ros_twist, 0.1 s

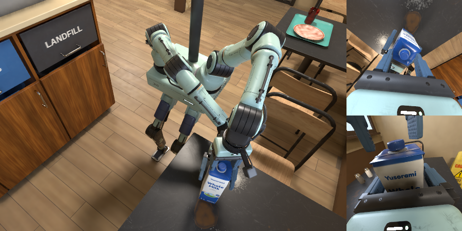R 389 404 161, 96 28 -7, 28 -96 0, 94. L 372 399 244, -1 0 -100, 62 -78 -1, 58. Camera 744 417 859, -55 -32 -77, -56 83 6

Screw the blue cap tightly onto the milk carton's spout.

right_twist: {linear: {x: 0.000, y: 0.000, z: 0.000}, angular: {x: 0.00, y: 0.00, z: 0.00}}
right_gripper: {position: 0.094}
left_twist: {linear: {x: -0.020, y: -0.004, z: 0.126}, angular: {x: 0.11, y: -0.15, z: 0.16}}
left_gripper: {position: 0.058}
